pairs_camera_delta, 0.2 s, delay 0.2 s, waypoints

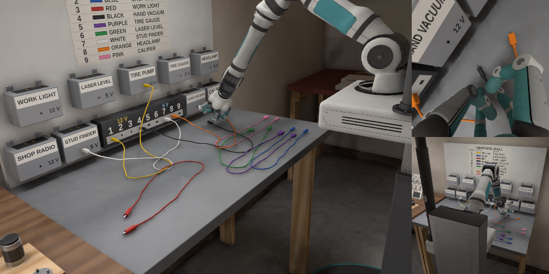R 33 -98 1569, -29 54 79, 44 81 -39, 29, tips 0 28 100, 25 -9 109, 11 16 146, -12 16 147, -25 -9 108. Base. Camera 526, -5 -93 -36

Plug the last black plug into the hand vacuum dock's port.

position x=-7 y=+20 z=+27 rotation rx=+0.0 ry=+0.3 rz=+0.2 grip=-1 thumb thumb_x=+0 thumb_y=+0 thumb_z=+0 index index_x=+0 index_y=+0 index_z=+0 middle middle_x=+0 middle_y=+0 middle_z=+0 ring ring_x=+0 ring_y=+0 ring_z=+0 little little_x=+0 little_y=+0 little_z=+0 | base forward=+0 left=+0 turn_left=+0.0
